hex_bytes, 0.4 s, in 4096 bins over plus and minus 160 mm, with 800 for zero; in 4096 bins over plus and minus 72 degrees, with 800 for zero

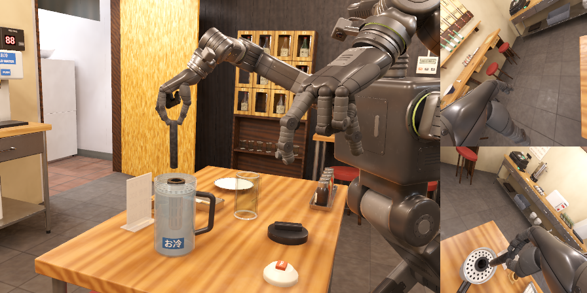R -117 129 972, 0 100 0, -100 0 -3, 14, tips 15 32 124, 24 61 126, 6 60 125, -10 43 56, -22 42 51. L 141 96 486, 1 100 0, 92 -1 40, 96, tips 15 12 123, 23 -106 124, 6 -106 125, -10 -40 66, -21 -39 60. Base. Camera 483, 1 20 98, 100 -4 0

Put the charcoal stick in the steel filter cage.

8EC79F8AA7F68077F1FF88008008008008008008008008008008008008008008008048047FD800800800000800800800800800800800800800800800800800800800800800800
